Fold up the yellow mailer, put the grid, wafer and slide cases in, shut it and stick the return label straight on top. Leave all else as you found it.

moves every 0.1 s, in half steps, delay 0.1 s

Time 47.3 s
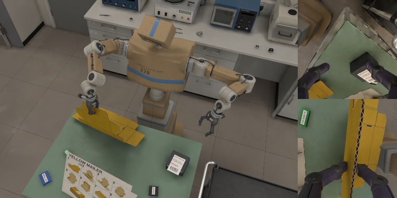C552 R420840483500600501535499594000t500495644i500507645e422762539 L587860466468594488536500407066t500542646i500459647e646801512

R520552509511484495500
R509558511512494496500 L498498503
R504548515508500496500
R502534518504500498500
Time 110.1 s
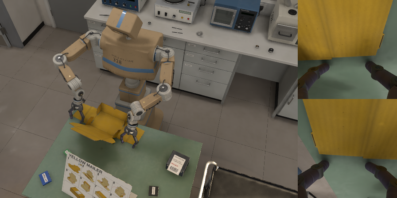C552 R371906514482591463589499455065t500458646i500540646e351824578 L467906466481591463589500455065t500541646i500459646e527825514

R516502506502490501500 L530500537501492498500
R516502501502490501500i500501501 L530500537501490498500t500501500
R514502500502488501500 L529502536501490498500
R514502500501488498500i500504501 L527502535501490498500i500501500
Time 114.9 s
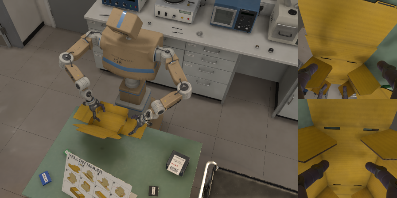C552 R417901517532594489533500594066t500458646i500541647e366815567 L471898497438577515485508401109t500563646i500437647e557826518

R501532503 L496500514493524514500
R499522502 L497500515493524514500
R498518503 L494498516494520513500
R498514503 L496498509496512509500
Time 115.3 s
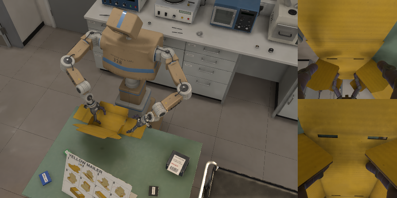C552 R417906516533594488533500594066t500459646i500542646e366818567 L470899499434572522469501405109t500563646i500437647e557827518

hold
hold
Ri500498501 L499498502
Lt500508500i500493500
Lt500518496i500481495
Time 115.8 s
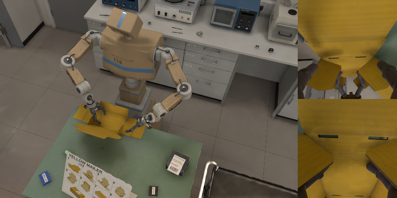C552 R417906516533594488533500594066t500459646i500543646e366818567 L470899500433571523467499406109t500563646i500437647e557828518

Rt500498500i500497501 Lt500529487i500470487
Ri500497502 Lt500530481i500468483
Ri500496502 Li500477486
Rt500498501 Lt500511490
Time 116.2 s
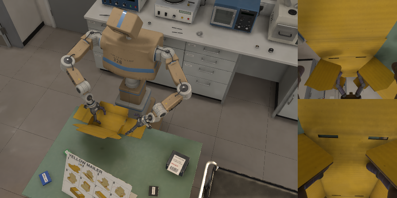C552 R417906516533594488533500594067t500459646i500542646e366818567 L470899500433571523467500406126t500591636i500410637e557828518

Lt500503497
Lt500501499
hold
L495502504
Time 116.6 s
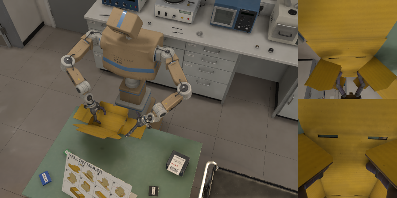C552 R417906516533594489533500594066t500459646i500542647e366818567 L470899500433571523467500406126t500602626i500398629e557828518

Ri500496502 L480516508502502504500
L463530512503502507500e468522493
Ri500496501 L455538513503500509500
L456532511502498508500
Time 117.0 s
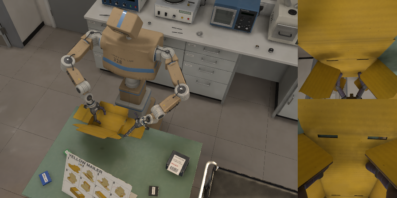C552 R417906516533594489533499594066t500459646i500542647e366818567 L464904501431567525466500406126t500602626i500398629e552832517

L462522513
L465510513
L467504514
L471502512500500500500
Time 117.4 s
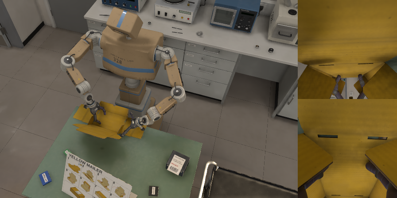C552 R417906516533594489533500594066t500458646i500542647e366818567 L456908504429566525467500406126t500602626i500398629e547836517

Ri500495501 L483500508
hold
L499498502
hold
Lt500493506i500508504
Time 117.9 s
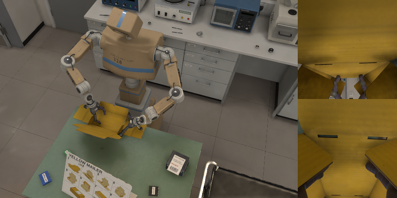C552 R417906516533594489533500594066t500458646i500541647e366818567 L454908504429566525467500406126t500602626i500398629e546837517

L501496503t500488510i500513508
L501494503t500488509i500512507
Lt500499501i500500501
Lt500493503i500512507
